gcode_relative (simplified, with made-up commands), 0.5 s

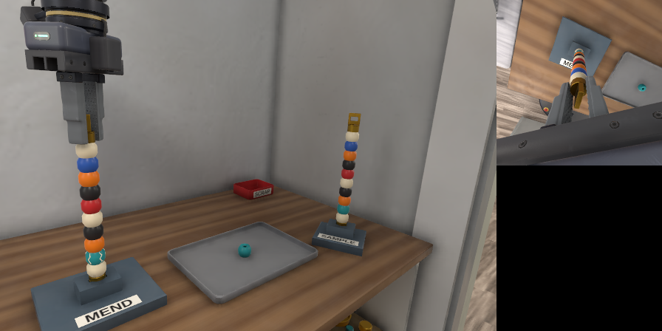R 548 214 249, 0 0 -100, 72 -69 0, 21. Base. Camera 104 268 314, 80 -55 -24, -56 -83 4

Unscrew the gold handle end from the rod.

G91 G1 X-0.4 Y-0.1 Z-0.2 A-0.3 B0.0 C59.4 S0.0
